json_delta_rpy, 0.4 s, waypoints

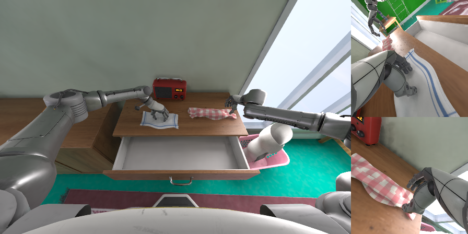R 687 -368 942, 3 6 -100, 100 3 3, 50, tips 13 18 134, 25 84 135, 7 84 135, -11 85 131. L 651 110 876, -4 0 -100, 11 99 -1, 48, tips 13 -18 134, 25 -84 135, 7 -83 135, -11 -85 131. Base. Head 0 50. Camera 132 -2 1530, 63 0 -77, 0 -100 0

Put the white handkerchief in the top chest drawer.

{"right": {"position": {"x": 34.2, "y": -32.2, "z": -0.7}, "rotation": {"roll": -0.5, "pitch": 1.8, "yaw": 0.0}, "thumb": {"thumb_x": -0.2, "thumb_y": -1.1, "thumb_z": -0.2}, "index": {"index_x": 0.0, "index_y": -0.4, "index_z": 0.4}, "middle": {"middle_x": -0.6, "middle_y": -0.3, "middle_z": 0.2}, "ring": {"ring_x": 0.0, "ring_y": -0.8, "ring_z": 0.7}}, "left": {"position": {"x": -1.0, "y": 1.6, "z": -3.1}, "rotation": {"roll": 0.5, "pitch": 0.6, "yaw": 0.2}, "grip": 0.48, "thumb": {"thumb_x": -0.1, "thumb_y": -1.1, "thumb_z": 0.0}, "index": {"index_x": 0.0, "index_y": -0.1, "index_z": 0.0}, "middle": {"middle_x": -0.3, "middle_y": -3.4, "middle_z": 1.7}, "ring": {"ring_x": 0.0, "ring_y": -0.1, "ring_z": 0.7}}, "base": {"forward": 0.4, "left": -0.1, "turn_left": 0.0}, "head": {"pan": 0.3, "tilt": -0.4}}
